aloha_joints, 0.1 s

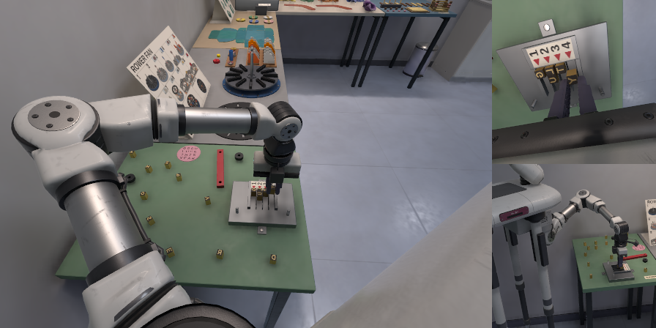R joints -14 108 95 119 76 77 -69, 532 -302 74, -1 0 -100, -55 -83 0, 13. Torso joints 580. Base. Camera 239 -41 573, 60 -35 -72, -51 -86 0
[-0.244, 1.887, 1.655, 2.085, 1.322, 1.349, -1.211, 0.12, 0.580, 0.000, 0.000, 0.000]

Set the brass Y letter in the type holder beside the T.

[-0.238, 1.874, 1.678, 2.088, 1.345, 1.334, -1.217, 0.09, 0.580, 0.000, 0.000, 0.000]
